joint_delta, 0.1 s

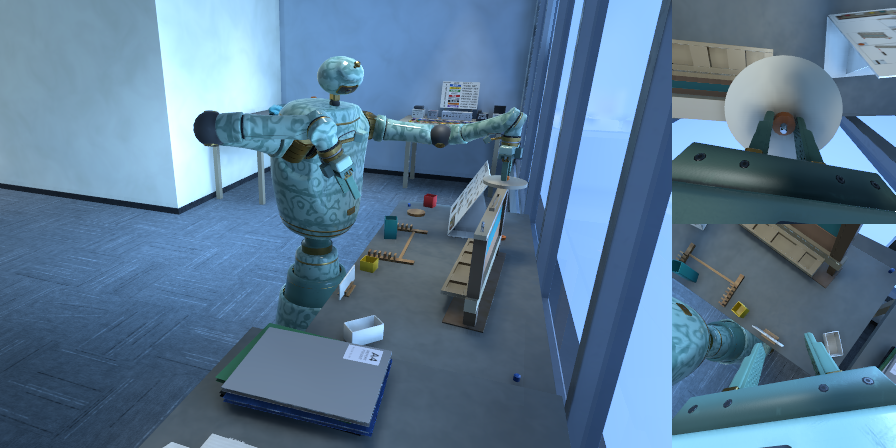R joints 58 111 -38 135 144 -77 -7, 326 -332 382, 25 40 -88, 84 -54 -1, 56. L joints 88 29 -49 51 115 -143 -114, 626 336 325, 0 0 -100, 5 100 0, 28. Torso joints 319. Base. Camera 915 -1426 744, -47 81 -35, 86 51 2

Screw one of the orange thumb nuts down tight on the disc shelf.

R500500499499500500499500 L501497501497499499491472 B500500500
